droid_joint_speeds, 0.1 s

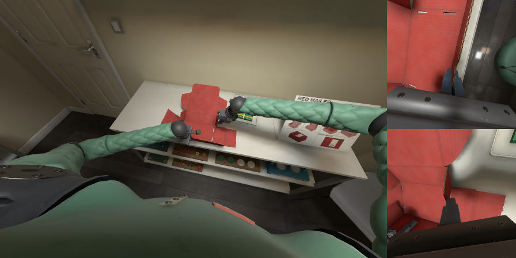R joints 75 39 -103 110 67 -54 61, 693 -44 86, 14 31 -94, 28 -92 -26, 0. L joints 24 47 -59 127 31 -76 -26, 555 127 34, 33 -21 -92, -94 1 -34, 3. Torso joints 771. Base. Head 12 54. Camera 133 14 760, 57 13 -82, 21 -98 0

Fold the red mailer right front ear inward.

[0.17, 0.12, -0.34, 0.51, -0.75, 0.03, -0.86, 1.00, 0.00, 0.00, 0.00, -0.01, -0.01, 0.01, 0.00, 1.00, 0.006, 0.000, 0.000, 0.00, 0.00, 0.00]
